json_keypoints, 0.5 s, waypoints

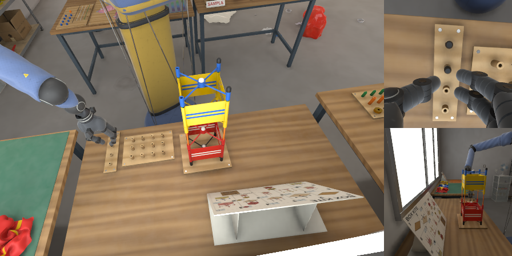R 456 -512 82, -1 6 -100, 42 91 5, 22, tips 0 -23 177, 15 22 178, -15 21 178. Base. Camera 1150 -404 869, -54 27 -80, 53 85 -7
{"arm": {"points": [457.9, -519.2, 202.3, 447.6, -531.4, 81.5, 465.2, -493.1, 83.5], "thumb": [0.0, -23.2, 177.1], "index": [15.2, 21.9, 178.3], "middle": [-15.2, 21.1, 178.0]}, "base": [0.0, 0.0, 0.000]}

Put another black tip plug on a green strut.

{"arm": {"points": [456.4, -517.9, 159.0, 446.2, -530.0, 38.2, 463.7, -491.9, 40.2], "index": [15.2, 22.6, 178.3], "middle": [-15.2, 21.6, 178.5]}}
